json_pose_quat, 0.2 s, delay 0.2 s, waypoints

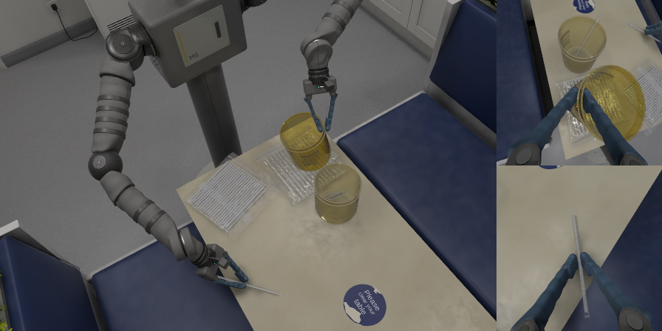R 716 -301 771, 46 38 -80, 63 -77 0, 6. L 504 181 961, 48 -25 -84, -46 -89 0, 4. Camera 1215 -394 2092, -53 21 -82, 53 84 -13
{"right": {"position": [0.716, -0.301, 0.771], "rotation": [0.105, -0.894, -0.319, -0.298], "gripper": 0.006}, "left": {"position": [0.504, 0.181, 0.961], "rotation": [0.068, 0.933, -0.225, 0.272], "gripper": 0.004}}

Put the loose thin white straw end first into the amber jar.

{"right": {"position": [0.716, -0.301, 0.768], "rotation": [0.105, -0.896, -0.314, -0.296], "gripper": 0.008}, "left": {"rotation": [0.066, 0.932, -0.225, 0.278], "gripper": 0.003}}
